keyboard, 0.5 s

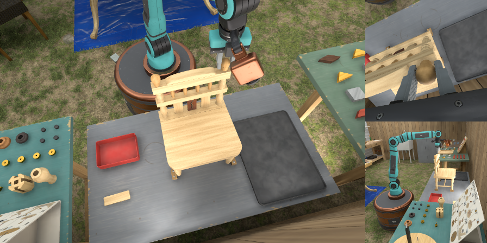R 108 537 488, 0 100 0, 100 0 5, 29. Base. Camera 970, -5 88 46, 100 6 0

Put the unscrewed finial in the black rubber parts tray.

> q60 x29
